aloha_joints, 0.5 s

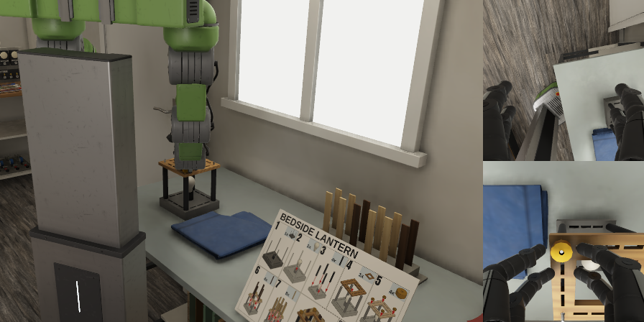R joints -27 7 25 84 113 156 76, 468 -4 206, 0 0 -100, 44 90 0, 39, tips 18 -30 146, 18 25 146, -18 21 146, -18 -20 147. L joints 30 -4 83 38 107 163 -144, 469 423 340, 0 -1 -100, 75 -66 0, 126, tips 18 74 147, 18 -74 147, -18 -74 147, -18 74 147. Torso joints 842. Base. Camera -1012 -714 826, 89 30 -34, 34 -94 4
[0.527, -0.066, 1.449, 0.669, 1.873, 2.839, -2.518, 1.00, 0.018, 0.074, 0.147, 0.018, -0.074, 0.147, -0.018, -0.074, 0.147, -0.018, 0.074, 0.147, -0.463, 0.122, 0.437, 1.465, 1.976, 2.715, 1.327, 0.31, 0.018, -0.030, 0.146, 0.018, 0.025, 0.146, -0.018, 0.021, 0.146, -0.018, -0.020, 0.147, 0.842, 0.000, 0.000, 0.000]

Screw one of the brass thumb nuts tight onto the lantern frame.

[0.527, -0.066, 1.449, 0.669, 1.873, 2.839, -2.518, 1.00, 0.018, 0.074, 0.147, 0.018, -0.074, 0.147, -0.018, -0.074, 0.147, -0.018, 0.074, 0.147, -0.463, 0.120, 0.431, 1.469, 1.981, 2.709, 1.332, 0.27, 0.018, -0.025, 0.146, 0.018, 0.025, 0.146, -0.018, 0.024, 0.146, -0.018, -0.025, 0.147, 0.842, 0.000, 0.000, 0.000]
